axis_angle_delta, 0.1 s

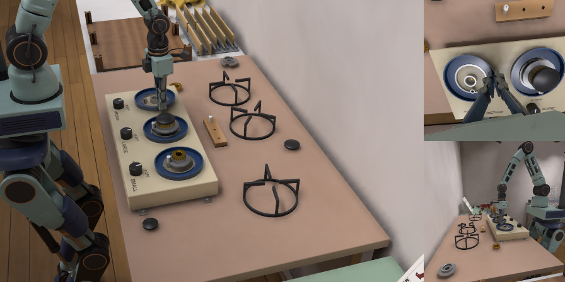R 401 30 91, 0 0 -100, 19 -98 0, 3. Base. Camera 181 -1383 966, 22 78 -59, 96 -26 0

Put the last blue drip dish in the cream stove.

position: 0.0 0.0 -0.4; rotation: 0.93 -0.37 0.02 0.2; gripper: 0.0
base: 0.0 0.0 0.0
